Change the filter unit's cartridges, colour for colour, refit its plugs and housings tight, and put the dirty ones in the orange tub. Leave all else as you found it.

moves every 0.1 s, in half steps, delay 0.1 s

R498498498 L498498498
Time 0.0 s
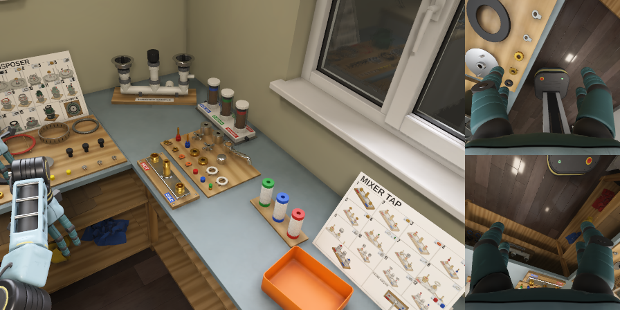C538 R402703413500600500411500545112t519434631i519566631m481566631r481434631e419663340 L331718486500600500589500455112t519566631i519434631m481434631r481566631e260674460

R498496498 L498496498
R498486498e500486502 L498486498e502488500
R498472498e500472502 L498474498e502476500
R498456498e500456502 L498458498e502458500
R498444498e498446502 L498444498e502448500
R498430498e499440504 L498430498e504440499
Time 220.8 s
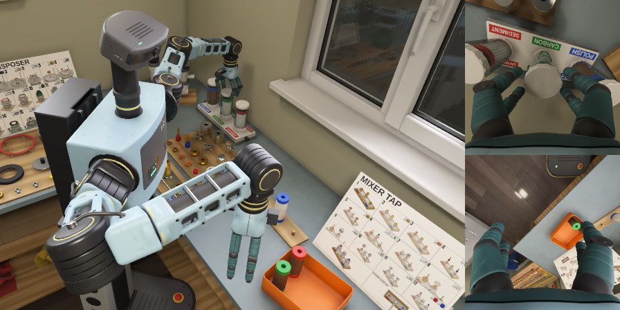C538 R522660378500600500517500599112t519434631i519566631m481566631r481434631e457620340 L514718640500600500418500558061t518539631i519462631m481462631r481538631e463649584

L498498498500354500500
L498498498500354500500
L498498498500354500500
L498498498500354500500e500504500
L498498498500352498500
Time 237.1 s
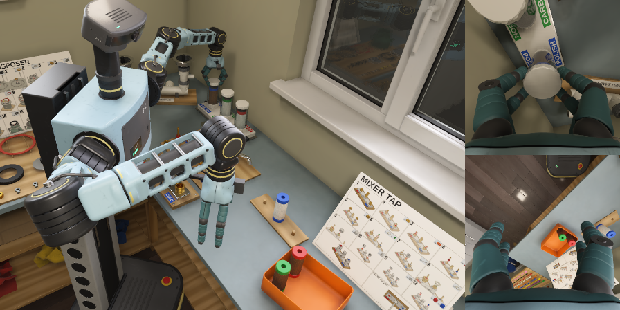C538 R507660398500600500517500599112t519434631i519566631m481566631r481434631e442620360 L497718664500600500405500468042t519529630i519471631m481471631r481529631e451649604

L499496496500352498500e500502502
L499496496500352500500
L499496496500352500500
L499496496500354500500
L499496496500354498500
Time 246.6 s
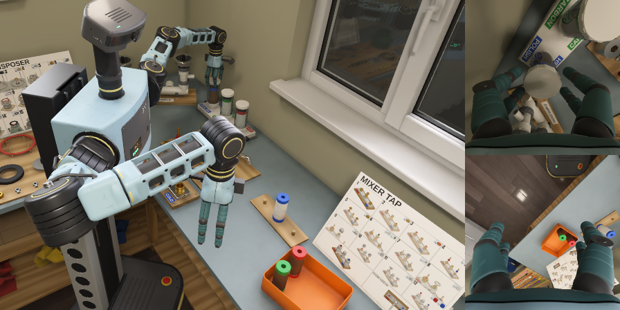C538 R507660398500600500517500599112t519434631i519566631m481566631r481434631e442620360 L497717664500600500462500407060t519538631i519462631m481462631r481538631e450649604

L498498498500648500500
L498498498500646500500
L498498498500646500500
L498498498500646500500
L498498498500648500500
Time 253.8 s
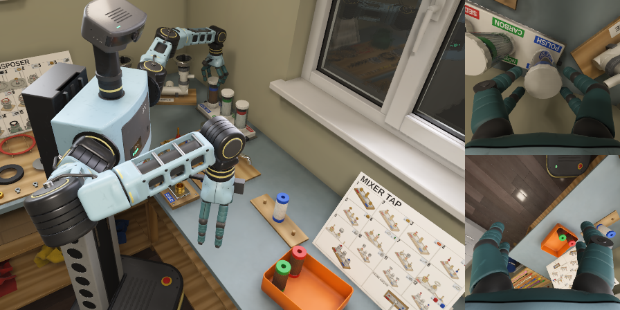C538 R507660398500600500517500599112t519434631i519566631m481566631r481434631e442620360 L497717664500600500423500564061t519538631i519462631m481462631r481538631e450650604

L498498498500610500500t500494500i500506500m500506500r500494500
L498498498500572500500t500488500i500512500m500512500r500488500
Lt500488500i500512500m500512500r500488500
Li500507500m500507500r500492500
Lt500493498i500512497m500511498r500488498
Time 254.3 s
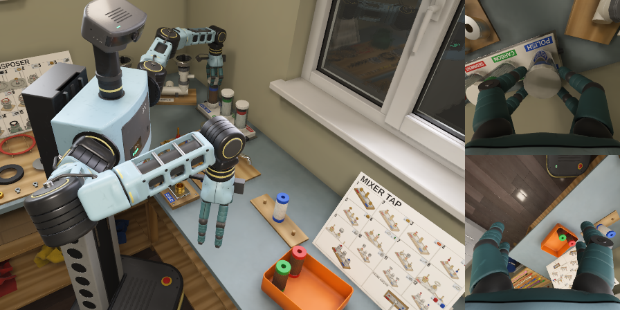C538 R507660398500600500517500599112t519434631i519566631m481566631r481434631e442620360 L497717664500600500471500596045t519530632i519469631m481469631r481532631e450650604

Lt500484495i500526491m500525492r500474492
Lt500478491i500535485m500535486r500465486
Li500534487
Lt499479493i500533487m500533487
L500496498502498500500r500467487
L499496496502484500500
L499496496500464500500
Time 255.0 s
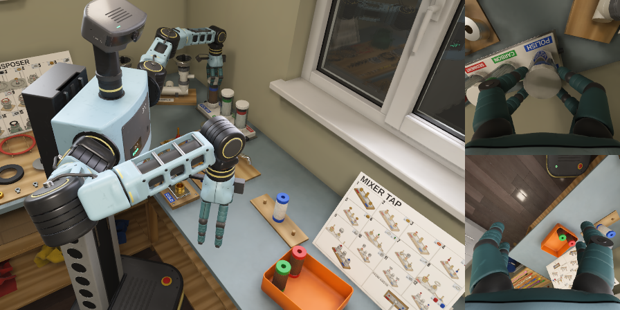C538 R507660398500600500517500599112t519434631i519566631m481566631r481434631e442620360 L497717664500600500472500596041t519529630i519471631m481471630r481529631e450650604

L500496498500426500500
L500496498500394500500
L498494498500370500500
L498494498500358500500
L498494498500354500500
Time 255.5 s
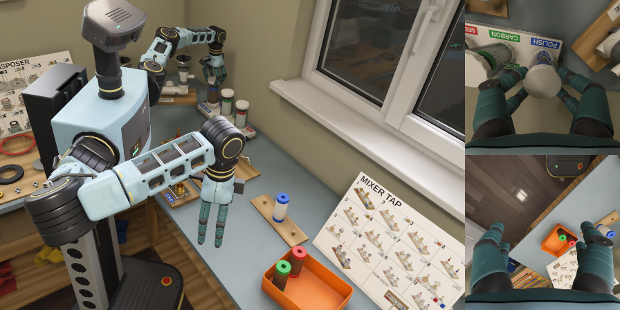C538 R507660398500600500517500599112t519434631i519566631m481566631r481434631e442620360 L497717664501600500424501565041t519529630i519471631m481471631r481529631e450649604

L497494496500354502500
L497494496500354500500
L497494496498354500500
L497494496498352500500e502508502
L499494496498352500500
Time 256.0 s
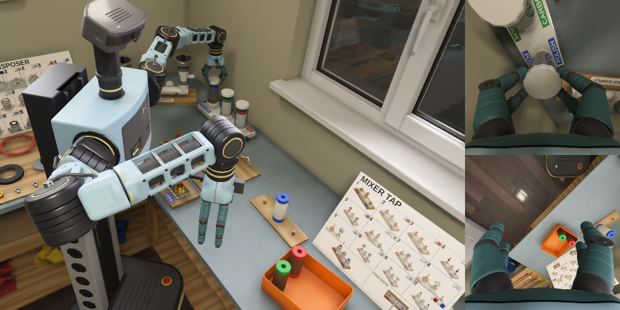C538 R507660398500600500517500599112t519434631i519566631m481566631r481434631e442620360 L497717664500600500404500472041t519529630i519471631m481471631r481529631e450649604

L499494496500352500500
L497494496500354500500
L497494496500354500500
L497494496500354500500
L497494496500352498500
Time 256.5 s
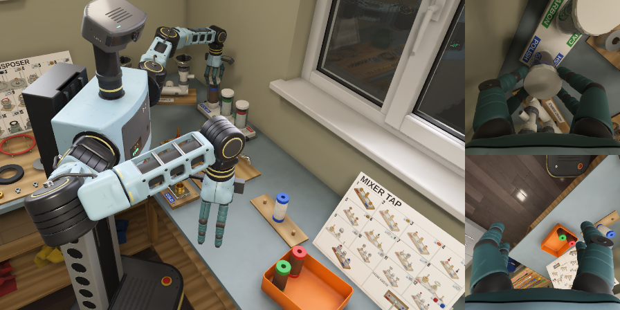C538 R507660398500600500517500599112t519434631i519566631m481566631r481434631e441620360 L497717664500600500463500407041t519529630i519471631m481471631r481529631e450649604

L497494496500352498500
L497494496500352498500
L499494496498354498500
L499494496500354498500
L499494496500354498500
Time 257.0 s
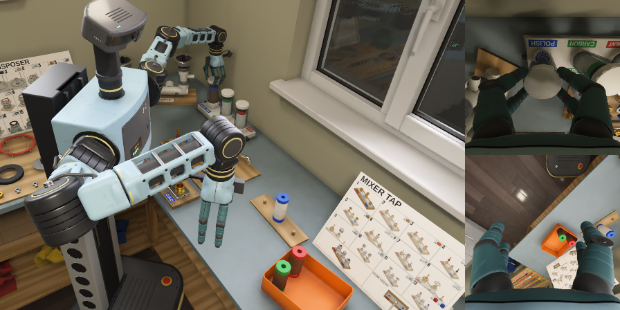C538 R507660398500600500517500599112t519434631i519566631m481566631r481434631e441620360 L497716664500600500566500424041t519528630i519471631m481471631r481529631e450649604

L499494496500352498500
L499492496500356498500
L498494498500370500500
R498500498 L498496498500392500500
L498496500500428498500
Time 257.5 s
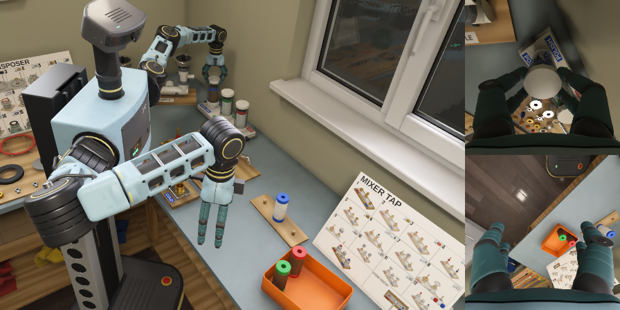C538 R507660398500600500517500599112t519434631i519566631m481566631r481434631e442620360 L497716664500600500600500510041t519529630i519471631m481471631r481529631e450648604

L498492498
L498486498500484498500
L498482498
L498484498
hold
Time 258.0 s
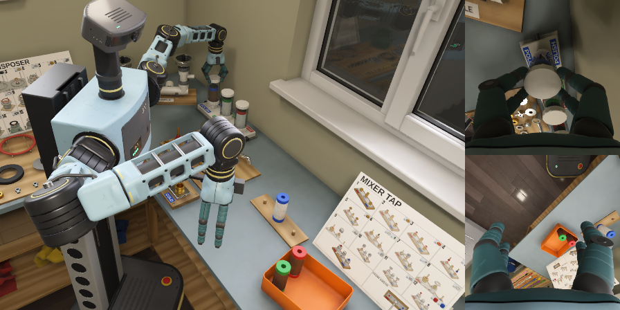C538 R507660398500600500517500599112t519434631i519566631m481566631r481434631e442620360 L497714664500600500594500533041t519529630i519471631m481471631r481529631e450647604

hold
hold
L498482498
L498464498
L498432498
L498406498t499480495i501533487m501533487r501467487
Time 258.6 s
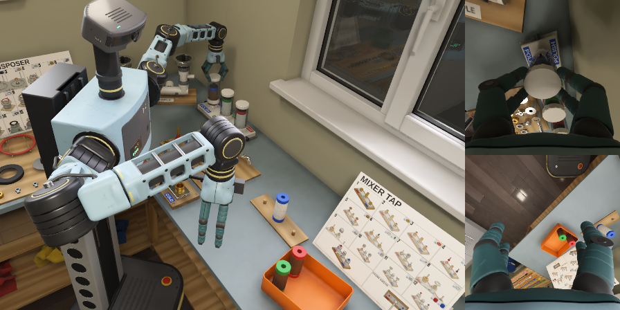C538 R507660398500600500517500599112t519434631i519566631m481566631r481434631e442620360 L497712664500600500594500533041t519529630i519471631m481471631r481529631e450647604

L497382496
L495368497
L493360493500502500500
L484362487500504500500e508486499
L466374467500510500500
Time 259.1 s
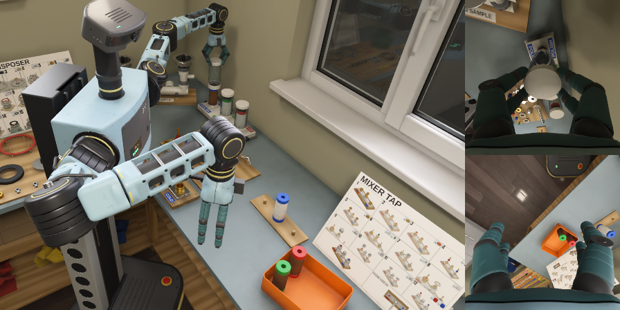C538 R507660398500600500517500599112t519434631i519566631m481566631r481434631e442620360 L497690664500600500594500533041t519529630i519471631m481471631r481529631e450643604

L443394449500518500500
L421424426500524500500e377454482
L404458411500530500500e350446465
L396494402498532500500e346450451
L396524400496532501500e354468442
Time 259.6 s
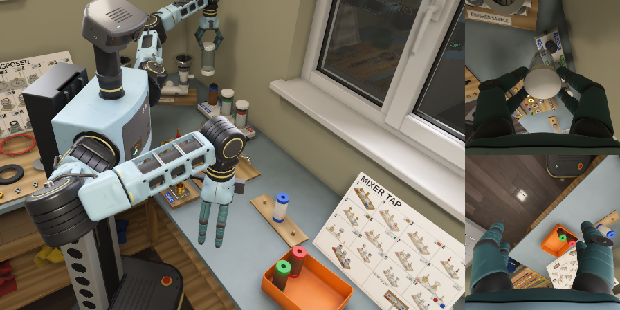C538 R507660398500600500517500599112t519434631i519566631m481566631r481434631e442620360 L489671656500600501597499524041t519529630i519471631m481471631r481529631e434637602

L410558410494528501500e375496444
L426590425494524501500e399518452
L451616448e430532467
L470632469496510501500e457538483
L485638484
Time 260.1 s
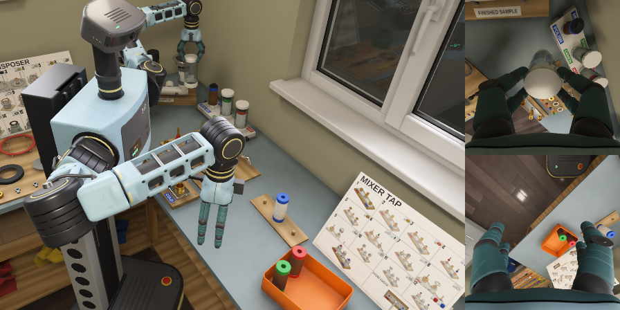C538 R506660398500600500517500599112t519434631i519566631m481566631r481434631e442620360 L471682639500600501600500504041t519529630i519471631m481471631r481529631e410635592

L495640493i501533487m501533486r501466486
L497640494
L497636496
L497620496
L497602496
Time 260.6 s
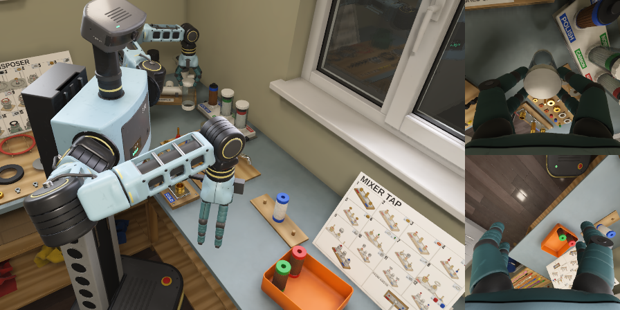C538 R507660398500600500517500599112t519434631i519566631m481566631r481434631e442620360 L469710637500600500600500502041t519529630i519471631m481471630r481529631e408642592

L497574496e507522507
L500550498e505522505
L498532498e503518504
L498524498e502508502
Le505504503
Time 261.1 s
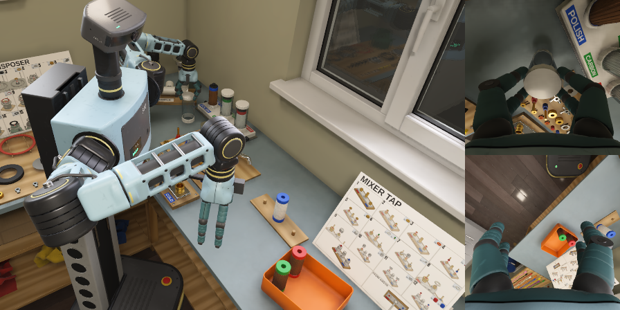C538 R507660398500600500517500599112t519434631i519566631m481566631r481434631e442620360 L469725637500600500600500502041t519529630i519471631m481471630r481529631e410647594

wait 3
Li501533487m501533486r501466486
Li501533487m501533486r501466486
Li501533487m501533486r501466486
Li501533487m501533486r501466486
L500500498i501533487m501533486r501466486
Li501533487m501533486r501466486
Li501533487m501533486r501466486
Li501533487m501533486r501466486
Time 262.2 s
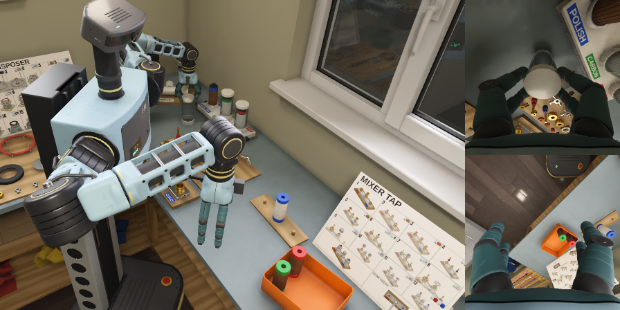C538 R506660398500600500517500599112t519434631i519566631m481566631r481434631e442620360 L469727637500600500600500502041t519529630i519471631m481471630r481529631e411647594

Li501533487m501533486r501466486
L498500500i501533487m501533486r501466486
Li501533487m501533486r501466486
Li501532487m501533486r501466486
Lt499490498i501517495m501518495r501482495
Lt500501500i500501500m500500501r500501500
L498498498t500502500i500498500m500498500r500502500
L498496498t500504500i500496500m500496500r500504500
L498486498t500508500i500491500m500491500r500507500
L498474500t500509500i500490500m500490500r500508500
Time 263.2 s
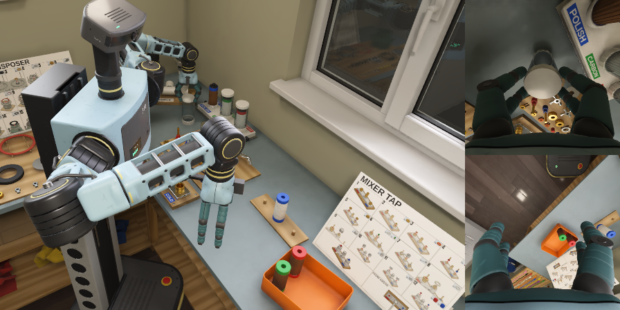C538 R506660398500600500517500599112t519434631i519566631m481566631r481434631e442620360 L469727637500600500600500502047t519532631i519469631m481469631r481532631e411647594

L502452502t500506500i500493500m500493500r500506500
L510430509500502500500t499502500i500497500m500497500r500502500
L530422523500506500500
L556436545500512500500
L582458565500516500500t500488500i500512500m500512500r500488500
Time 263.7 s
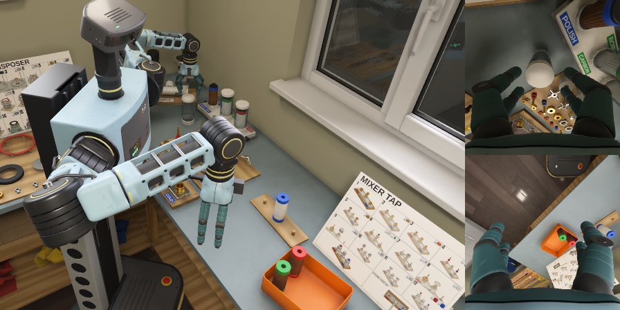C538 R506660398500600500517500599112t519434631i519566631m481566631r481434631e442620360 L470718638500600500600500501063t519540631i519461631m481461631r481539631e411645594

L599478579500518500500
L603492582502518500500t500488500i500512500m500512500r500488500
L600498578502518500500t500488500i500512500m500512500r500488500
L584504565502516498500t500489500i500512500m500512500r500488500
L560510545502512498500t500498499i500504499m500504499r500496499
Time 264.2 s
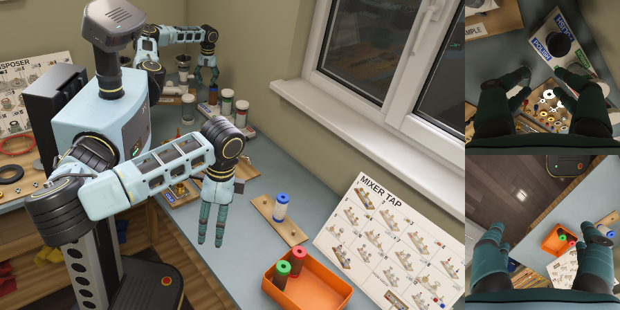C538 R507660398500600500517500599112t519434631i519566631m481566631r481434631e442620360 L490713654499600499599500489032t518523631i519475631m481475631r481524631e432647603

L535514527t500491497i500516495m500516495r500485495
L516510513504504499500t500498500i500504499m500504499r500497499
Lt500489497i500515495m500515495r500485495
Lt500500502i500497503m500497503r500502503
Lt500496499i500507499m500507499r500494499
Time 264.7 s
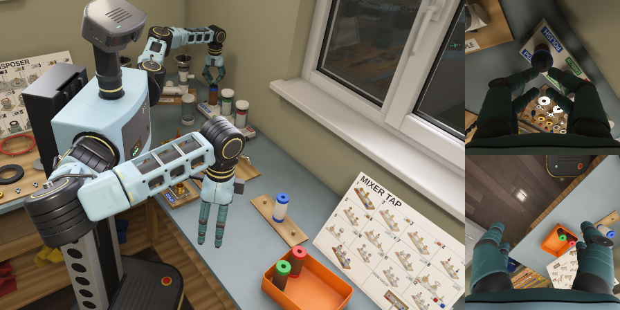C538 R506660398500600500517500599112t519434631i519566631m481566631r481434631e441620360 L497715659500600500599500484008t518513629i519489628m481489628r481511628e444649604

Lt500505502i500494503m500494503r500506503
Lt500503502i500495502r500505502
L496504499t500503502i500494502m500494502
L496512501
L496520501
L498524500
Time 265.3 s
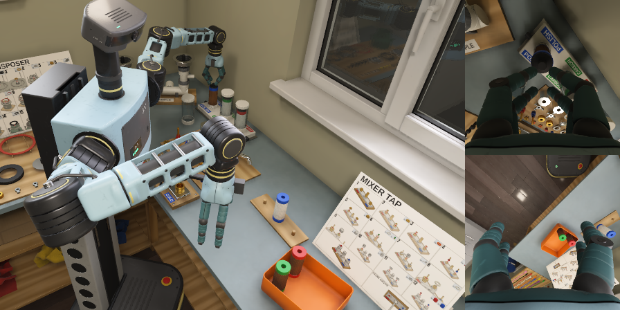C538 R507660398500600500517500599112t519434631i519566631m481566631r481434631e442620360 L497715659500600500599500484016t518517631i519484631m481485631r481516631e444649604

L498526500
L498524500
L496518499t500494500i500505500m500505500r500495500
L498510498500498500500
Lt500494500i500502500m500505500r500495500
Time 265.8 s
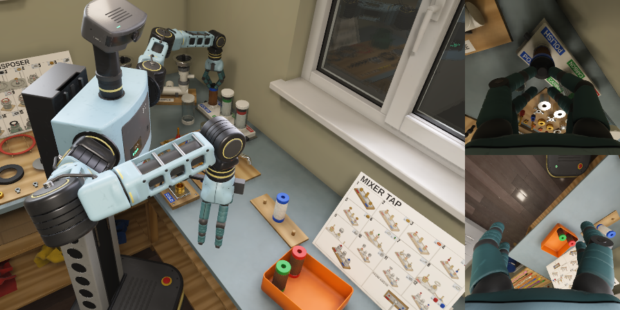C538 R507660398500600500517500599112t519434631i519566631m481566631r481434631e442620360 L496721659500600500599500484015t518515631i519484631m481484631r481516631e445650604

L498502498t500500499i500500499m500505500r500495500
Li500500499m500505500r500495500
Lm500505500r500495500
Lm500505500r500495500
Lt500495498i500507498m500506497r500493497
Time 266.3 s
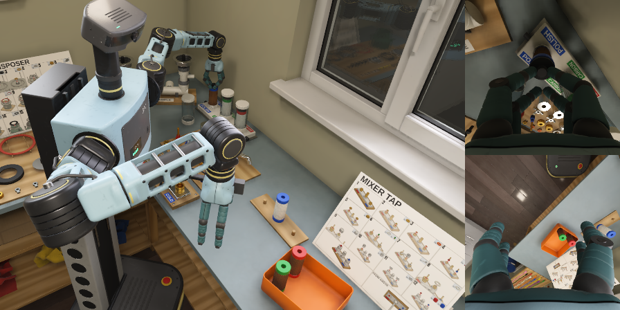C538 R507660398500600500517500599112t519434631i519566631m481566631r481434631e442620360 L497721659500600500599500485014t518514631i519484631m481491631r481509631e445650604

Lt500486494i500520491m500518489r500482489
Lt500478489i500531483m500528480r500472480
Lt500478489i500532481m500529479r500471479
L498496498
L498490498
L498484498t500481491i500528485m500525483r500475483
L497478496t500484493i500524488m500521487r500479487
L497470496t500482491i500527485m500524484r500476484
